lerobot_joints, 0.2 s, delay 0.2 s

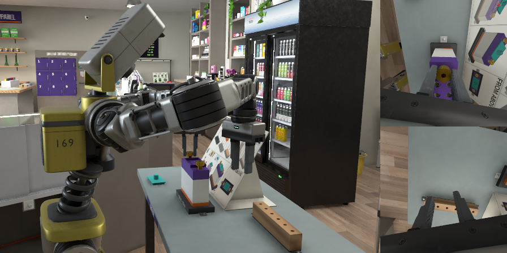R joints 139 70 -124 120 -70 93 32, 349 -302 221, -1 0 -100, -24 97 0, 37. L joints 92 36 -82 115 95 -97 -33, 378 107 167, 0 0 -100, 93 -36 0, 26. Torso joints 423. Base. Camera -147 -1109 479, 39 91 -16, 92 -40 1
{"right_j1.pos": 138.7, "right_j2.pos": 69.6, "right_j3.pos": -124.1, "right_j4.pos": 120.2, "right_j5.pos": -70.3, "right_j6.pos": 93.2, "right_j7.pos": 32.3, "right_grip.pos": 33, "left_j1.pos": 91.7, "left_j2.pos": 36.5, "left_j3.pos": -82.2, "left_j4.pos": 114.6, "left_j5.pos": 94.8, "left_j6.pos": -97.4, "left_j7.pos": -32.8, "left_grip.pos": 24, "t1.pos": 422.7, "forward.pos": 0.0, "left.pos": 0.0, "turn_left.pos": 0.0}

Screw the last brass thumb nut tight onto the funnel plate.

{"right_j1.pos": 138.6, "right_j2.pos": 69.8, "right_j3.pos": -124.3, "right_j4.pos": 120.4, "right_j5.pos": -70.6, "right_j6.pos": 93.0, "right_j7.pos": 32.3, "right_grip.pos": 33, "left_j1.pos": 90.5, "left_j2.pos": 36.3, "left_j3.pos": -81.1, "left_j4.pos": 114.5, "left_j5.pos": 94.1, "left_j6.pos": -98.1, "left_j7.pos": -75.5, "left_grip.pos": 15, "t1.pos": 425.0, "forward.pos": -0.1, "left.pos": 0.0, "turn_left.pos": 0.0}
